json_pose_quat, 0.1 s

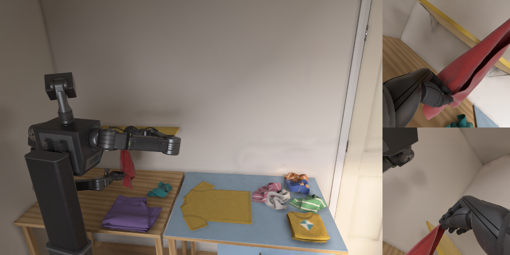R 436 -38 1251, 0 82 -57, 1 57 82, 0, tips 11 38 105, 18 42 105, 3 38 105, -10 38 102, -23 40 92. L 382 -35 1010, 72 -65 -24, -65 -76 10, 0, tips 11 -33 105, 17 -41 105, 3 -39 105, -11 -38 102, -23 -40 92. Base. Camera -928 -1002 1906, 87 33 -36, 33 -94 -5
{"right": {"position": [0.436, -0.038, 1.251], "rotation": [0.002, -0.002, -0.886, -0.463], "gripper": 0.000, "thumb": [0.011, 0.038, 0.105], "index": [0.018, 0.042, 0.105], "middle": [0.003, 0.038, 0.105], "ring": [-0.010, 0.038, 0.102], "little": [-0.023, 0.040, 0.092]}, "left": {"position": [0.382, -0.035, 1.010], "rotation": [0.250, 0.748, -0.244, 0.564], "gripper": 0.000, "thumb": [0.011, -0.033, 0.105], "index": [0.017, -0.041, 0.105], "middle": [0.003, -0.039, 0.105], "ring": [-0.011, -0.038, 0.102], "little": [-0.023, -0.040, 0.092]}, "base": [0.000, 0.000, 0.000]}

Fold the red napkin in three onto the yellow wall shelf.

{"right": {"thumb": [0.014, 0.057, 0.098], "index": [0.017, 0.034, 0.102], "middle": [0.003, 0.034, 0.103], "little": [-0.023, 0.040, 0.091]}, "left": {"position": [0.380, -0.017, 1.017], "rotation": [0.298, 0.717, -0.309, 0.549], "thumb": [0.014, -0.052, 0.098], "index": [0.017, -0.033, 0.102], "middle": [0.004, -0.034, 0.102]}}
